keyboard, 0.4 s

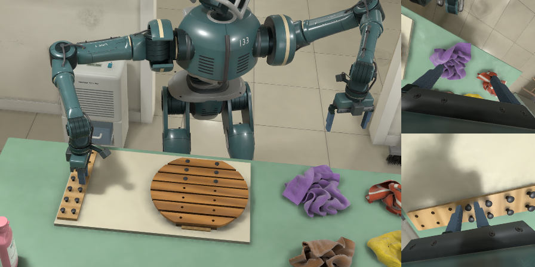R -291 1390 1354, 0 100 0, -7 0 -100, 27. L 544 1200 1450, 0 100 0, 98 0 18, 110. Base. Camera 2218, 4 66 75, 100 -6 0

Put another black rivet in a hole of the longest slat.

R> x19
